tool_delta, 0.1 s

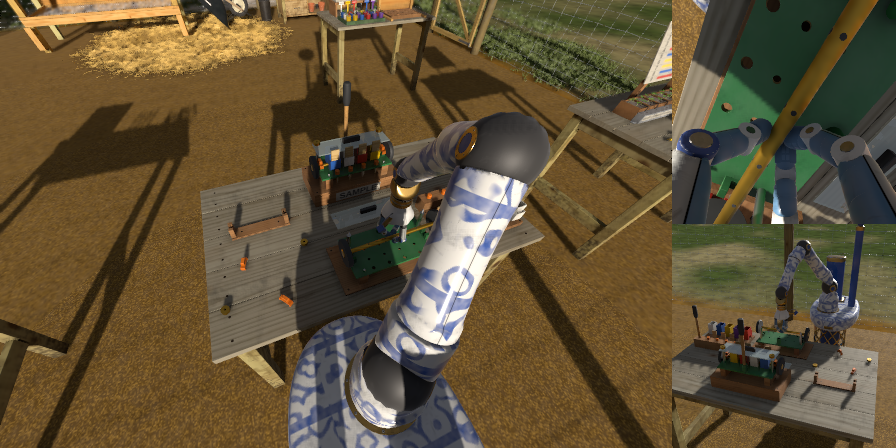R 177 662 507, 0 100 0, -35 0 94, 6, tips 0 -20 146, 6 4 145, -4 4 145. Base. Camera 784, 0 77 64, 100 0 0

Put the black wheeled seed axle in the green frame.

R500501502501497500506t500522488i478487483m522486482 B500500500
